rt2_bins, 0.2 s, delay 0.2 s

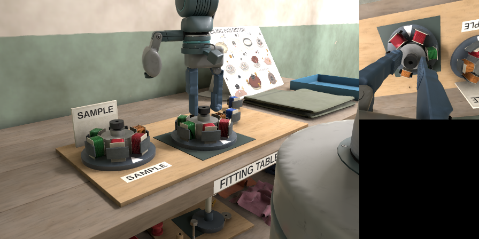R 519 -130 89, -1 1 -100, 41 91 0, 39. Camera -17 343 292, 75 -59 -31, -62 -78 -1

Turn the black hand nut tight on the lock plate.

0 122 125 128 128 128 216 144
